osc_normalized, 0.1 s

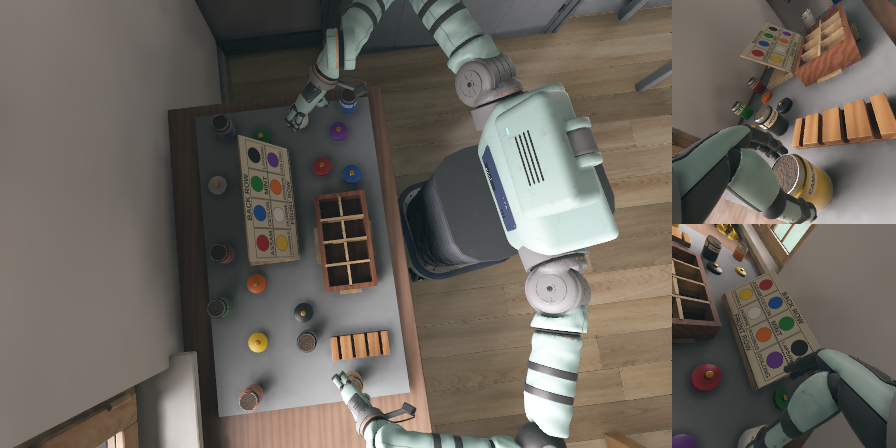R 496 -302 168, 0 0 -100, 94 34 0, 81, tips 13 -10 103, 18 89 104, 3 90 105. L 571 350 72, 0 0 -100, -55 83 0, 60, tips 13 -3 105, 17 -76 105, 3 -76 105. Base. Camera 541 98 1105, -4 -14 -99, -96 27 0

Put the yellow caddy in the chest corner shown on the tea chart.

[0.000, 0.000, 0.000, 0.000, 0.000, 0.000, -1.00, 0.000, 0.000, 0.000, 0.000, 0.000, 0.000, 0.000, 0.000, 0.000, 0.000, 0.000, 0.000, 0.000, 0.000, 0.000, -0.43, 0.001, -0.010, 0.001, 0.000, 0.012, 0.000, 0.003, 0.017, -0.002, 0.000, 0.000, 0.000]
